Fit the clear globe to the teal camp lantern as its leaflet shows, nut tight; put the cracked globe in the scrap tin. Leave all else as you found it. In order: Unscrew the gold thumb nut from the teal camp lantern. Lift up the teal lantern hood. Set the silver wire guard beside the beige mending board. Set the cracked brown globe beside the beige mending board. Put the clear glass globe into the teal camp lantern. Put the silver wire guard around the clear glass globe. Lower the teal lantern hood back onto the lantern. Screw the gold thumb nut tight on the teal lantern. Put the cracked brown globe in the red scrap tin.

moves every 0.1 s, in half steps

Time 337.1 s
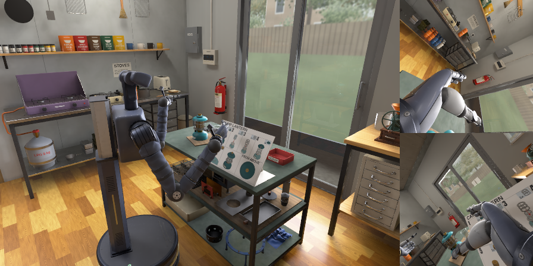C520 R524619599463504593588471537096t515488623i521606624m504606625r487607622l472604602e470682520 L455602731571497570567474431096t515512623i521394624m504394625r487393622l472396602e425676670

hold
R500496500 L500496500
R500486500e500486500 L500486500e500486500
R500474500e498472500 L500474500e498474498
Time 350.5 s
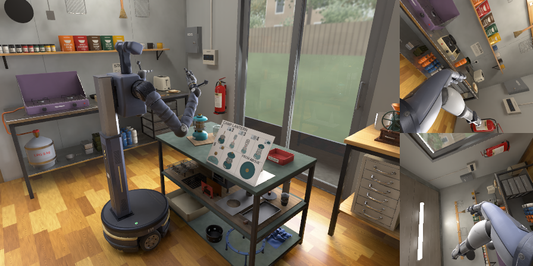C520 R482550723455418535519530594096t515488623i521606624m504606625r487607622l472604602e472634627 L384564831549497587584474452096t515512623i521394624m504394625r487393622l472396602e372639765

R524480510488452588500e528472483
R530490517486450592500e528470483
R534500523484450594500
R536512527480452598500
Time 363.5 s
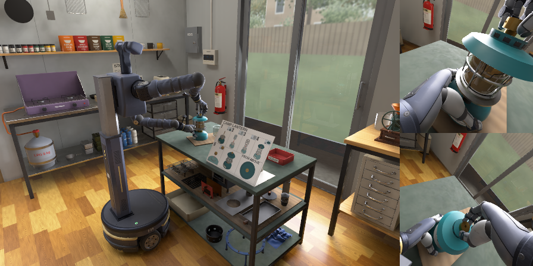C520 R503636728500600499548501588019t515530624i521566625m504563625r488559622l472560609e499555634 L500679729577557472465500406096t516519619i521388620m504385622r487389619l472398604e376649735

R500500500500438502500
R500500500500446500500
R500502502500448500500t501512497i500491498
R500502502500446500500t500509497i500493498m500496498e508548484 Lt496493502i500504502
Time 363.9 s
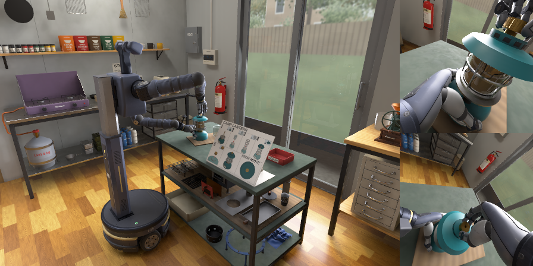C520 R503636728500600499508501600019t515529624i521565625m504562625r488559622l472560609e499555632 L500679729577557472465500406096t516519619i521388620m504385622r487389619l472398604e376649734

R500500500500444500500t501511497m500496499e510578478
R500502500500444500500t501514496i499493498e508584490
R498500500502438500500t501511497i499494498m500497499e504580506
R498502500500422500500t501512497e500572526
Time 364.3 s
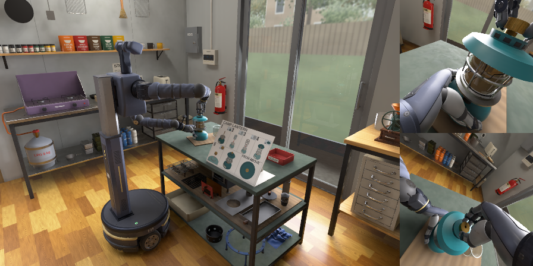C520 R503636728500600500463500593020t515529624i521565625m503562625r488559622l472560609e501571630 L500679729577557472465500406096t516519620i521388621m504385622r487389619l472398603e376649734

R500502500500410500500t501514496i500492498
R500502500500402502500t501516496i500491498m501496499
R498502502500396500500
R498502502500394500500t501516495i499490497m501495498r500499500e482502614
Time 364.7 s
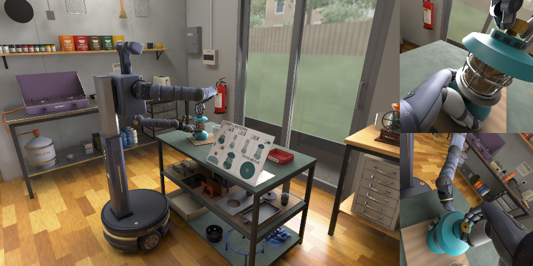C520 R503636728500600501410499543019t515529624i521565625m504562625r488559622l472560609e500580645 L500679729577557472465500406096t516519620i521388621m504386622r487389619l472398603e376649735

R498502500498402500500
R498500500498438498500e483488570
Rt500513496i500493498m500497499
Rt500505499i500498500m500499500
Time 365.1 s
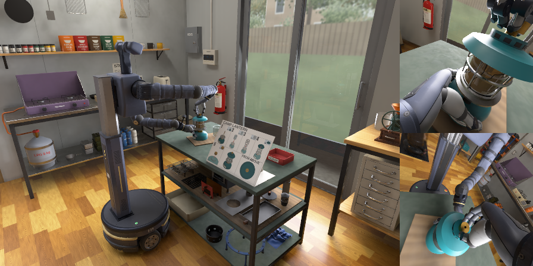C520 R502636728499600501400499507019t516528624i521564625m504561625r488558622l472560609e496579660 L500679729577557471465500406096t516519620i521388621m504386622r487389619l472397603e376649734

Rt499500500i500501500m500501500r500501500l500501500
Rt500499500i500503500m500503500r500503500l500503500 Lt497493502i499503501
R500502500498508498500t500498500i500504500m500504500r500505500l500504500
R502502500498544498500t500497500i500505500m500505500r500505500l500505500
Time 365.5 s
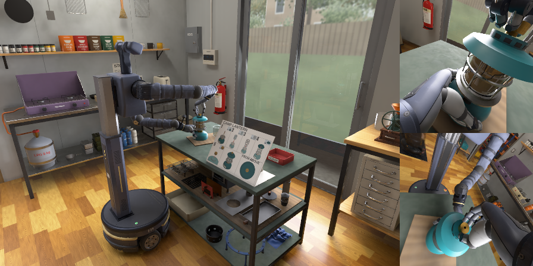C520 R502636728500600500401500514026t516524625i521568625m504564625r488562622l472564609e496579659 L500679729577557471465500406096t516519620i521388621m504386622r488389619l472397603e376649735

R504502500498582500500t499495500i500505500m500508500r500511500l500511500e522494416
R504500498500600500500m500507500r500511500l500510500
R502498496500604498500t500498500r500508500
R500498498502600498500i500501500
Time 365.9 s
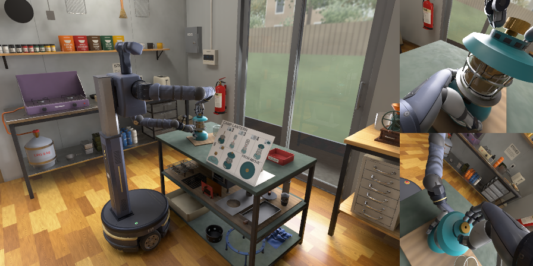C520 R502636728500600498436501577036t515521625i521572625m504572625r487573622l472574609e500577640 L500679729577557471465500406096t516519620i521388621m504386622r488389619l472397603e376649735

R500498500502596500500t500501500e503460428
R502500502502584500500
R502500500502570498500e498448476
R500500500502562500500
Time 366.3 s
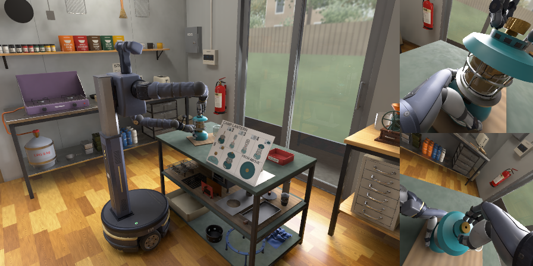C520 R502637728500600499490501600035t515521625i521572625m504572625r487573622l472574609e501568629 L500679729577557471465500406096t516519620i521388621m504386622r487389619l472397603e376649735

R500498500502558500500e496450498
R500500500500558500500
R500500500500558500500
R500500500500558500500
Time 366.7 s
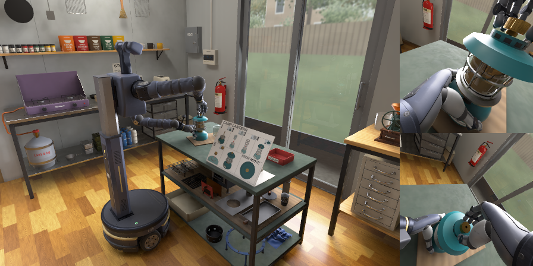C520 R502636728500600500528501596035t515521625i521572625m504572625r487573622l472574609e500560629 L500679729577557471465500406096t516519620i521388621m504386622r487389619l472397603e376649735

R502500500500568500500e502500520
R502500502500582500500
R502500502500590500500e499504558
R500500502500598500500
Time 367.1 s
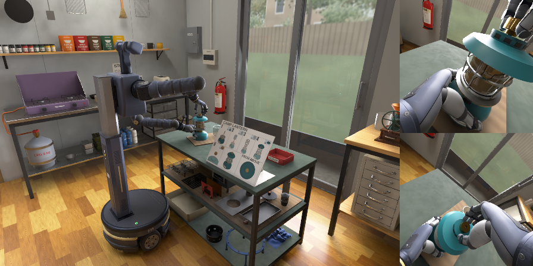C520 R502636728499600500582501557035t515521625i521572625m504572625r488573622l472574609e500561637 L500679729577557471465500406096t516519620i521388621m504386622r487389619l472397603e376649735

R502500502500604498500e490504590
R502500500498606500500
R500502500498606500500
R498502500498604500500e476520590
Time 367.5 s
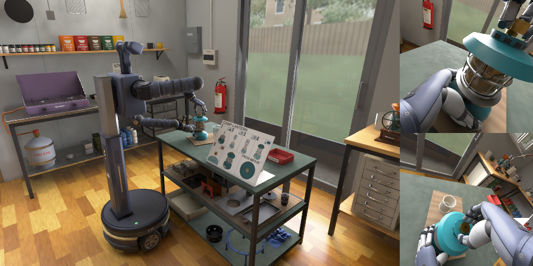C520 R503636728500600501598500481035t515521625i521572625m504572625r488573622l472574609e498564655 L500679729577557471465500406096t516519620i521388621m504386622r487389619l472397603e376649735

R498502498498604502500t500506500i500496500m500495500r500495500l500495500
R498502498498606502500e469504577
R498502498498588502500i500496500r500495500l500495500e469484565
R500496502498548500500t500505500i500496500m500495500r500494500l500495500
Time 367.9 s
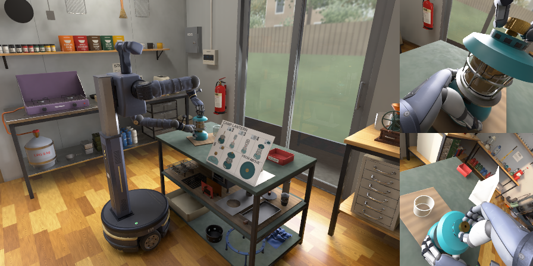C520 R502636728500600500564500423025t515527625i521568625m504567625r488568622l472569609e491564671 L500679729577557471465500406096t516519620i521388621m504386622r487389619l472397603e376649735

R500500500t500504500i500496500m500495500r500495500l500495500
Rt500505500i500501500r500494500l501495500
Rt500499500i500501500m500495500r500494500l501495500
Rt500506498i500497499m500499499r500497500l500497500
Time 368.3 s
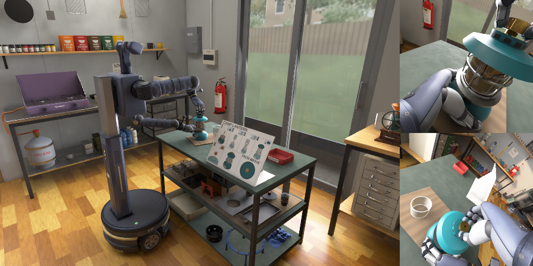C520 R502636728500600499562500422022t515528625i521568625m503563626r487560622l473563609e491564673 L500679729577557471465500406096t516519620i521388621m504386622r487389619l472397603e376649735

Rt501512496i499492498m501498498
Rt501513496
Rm500497499
R502500500
hold
R502500498t501512497
hold
Ri500492499
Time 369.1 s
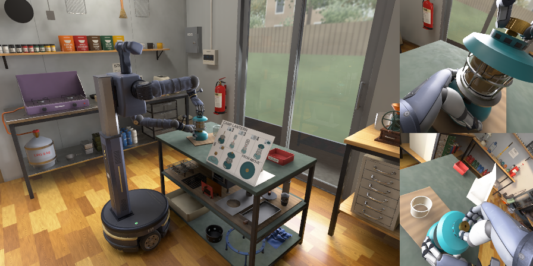C520 R502636728500600499563500422020t515530624i521567625m503564625r487560622l472562609e491564673 L500679729577557471465500406096t516519620i521388621m504386622r487389619l472397603e376649734

R502500498500498500500t501513496i500492498m501496499
R502500498500464500500e508484480
R504500498502422500500t501514496
R504500496502402500500t501515496i500492498e523464436
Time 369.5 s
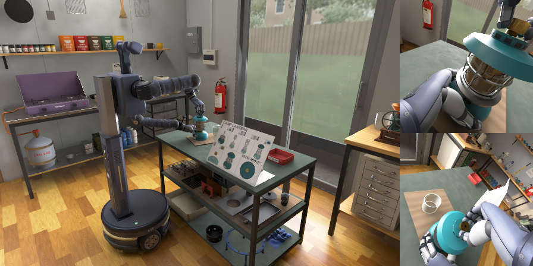C520 R503636728500600500582500443020t515530624i521566625m504564625r487560622l472562609e493562668 L500679729577557471465500406096t516519620i521388621m504386622r488389619l472397603e376649734

R504500498500396500500t501517495
R502500500500396500500i500492498e521474422
R502500500500396500500
R502500500500396500500e518488408
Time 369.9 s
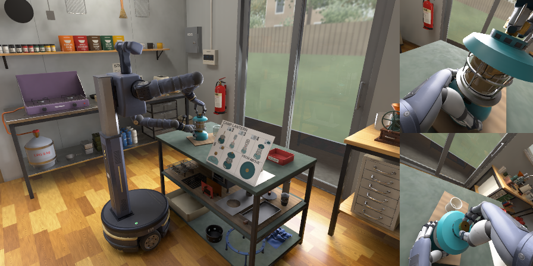C520 R503636727500600499596500528019t515530624i521566625m504564625r487560622l472562609e497556651 L500679729577557471465500406096t516519620i521388621m504386622r487389619l472397603e376649734

R502500500500396502500
R502500502500396502500e508496420
R500502502502398502500e499482442
R500502502502416502500
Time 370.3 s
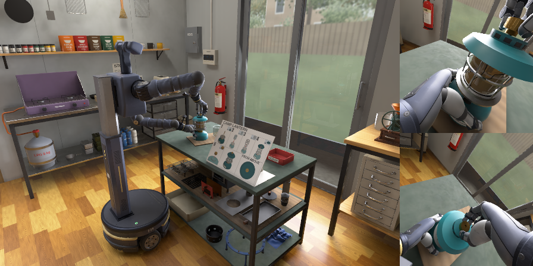C520 R503636727500600499550501586019t515531624i521567625m504564625r487560622l472562609e499553635 L500679729577557472465500406096t516519620i521388621m504386622r487389619l472397603e376649734

R500500502502436500500e496484484
R500500502502446500500t503516495i499491498m500495498
R500502502500450500500e504516490
R500500502500450500500e510550480
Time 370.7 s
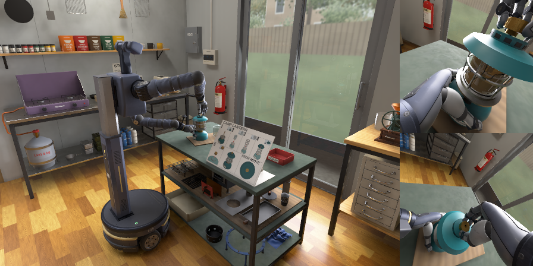C520 R503636727500600499512501599019t516530624i521566625m504563625r487560622l472562609e499552632 L500679729577557472465500406096t516519620i521388621m504386622r487389619l472397603e376649734

R500500502500448500500e512576478
R498502502500444502500e510586486
R498502502500442502500e506580498
R498500502500432500500e502582516
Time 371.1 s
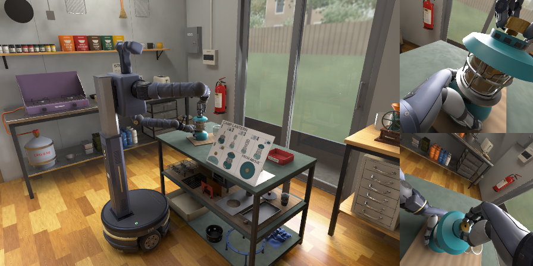C520 R503636728500600500470500595019t516530624i521566625m504563625r487560622l472562609e501569629 L500679729577557472466500406096t516519620i521388621m504386622r488389619l472397603e376649734

R498500500500416500500
R498502500498404502500
R496502502498398502500
R496502500498394500500
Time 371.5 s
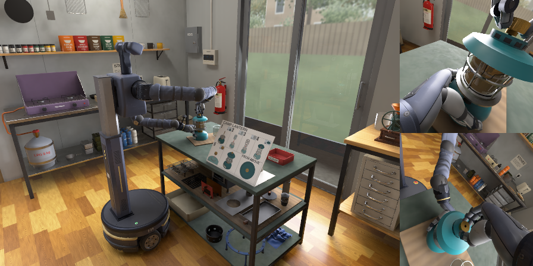C520 R503636728500600500420500560019t516530624i521567625m504563625r487560622l472562609e500580643 L500679729577557472465500406096t516519620i521388621m504386622r488389619l472397603e376650735

R496502500498394500500e476504614
R496500500498418500500t500516495m500497499e478490594
R496500498498460500500
Rt499508498i500496499m500499500
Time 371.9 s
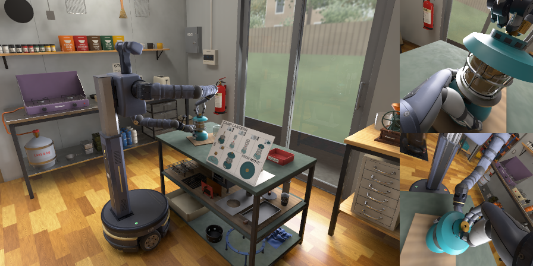C520 R503636728500600501400500507019t516530624i521566625m504563625r487560622l472562609e496579659 L500679729577557471465500406096t516519620i521388621m504386622r488389619l472397603e376649734

Rt500501500i500501500m501500500
Rt500499500i500502500m500502500r500502500l500502500
Rt501498500i500503500m500503500r500503500l500503500
R498502498498522500500t500497500i500504500m500504500r500505500l500505500
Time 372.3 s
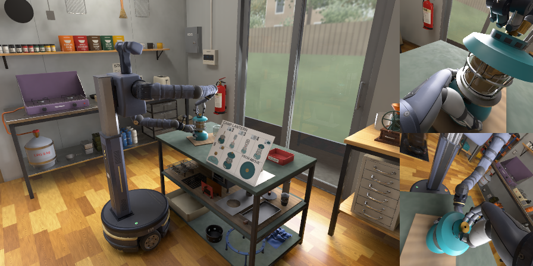C520 R503636728500600500400500509025t516526625i521569625m504565625r487562622l472564609e496579660 L500679729577557471465500406096t516519620i521388621m504386622r488389619l472397603e376649734

R500502498498564500500t500494500i500506500m500507500r500511500l500510500
R502502498498594500500t499494499i500503500m500506500r500510500l500510500e522498402
R502500496500604500500
R502498498502602500500t499499500e512480402
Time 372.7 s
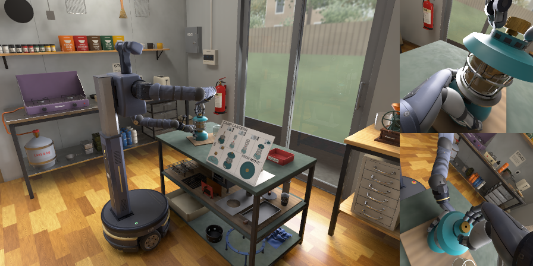C520 R503637728500600499429501570037t515520624i521573625m504572625r487573622l472574609e500579642 L500679729577557471465500406096t516519620i521388621m504386622r488389619l472397603e376649734

R500498500502598500500m500501500
R500498500500590500500e503454440
R500500500502578500500
R500500500502566500500
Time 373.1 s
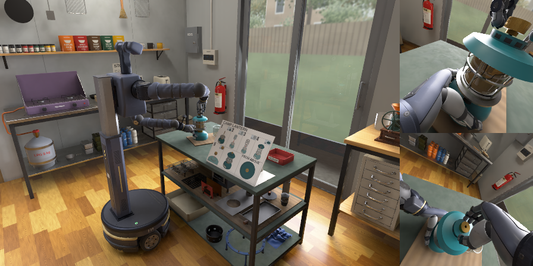C520 R503636728500600499485501599036t515521625i521573625m504572625r487573622l472575609e501570629 L500679729577557471465500406096t516519620i521388621m504386622r488389619l472397603e376649734

R500500500500562500500
R500500500500560500500e496448502
R498500500500560500500
R500498500500560500500
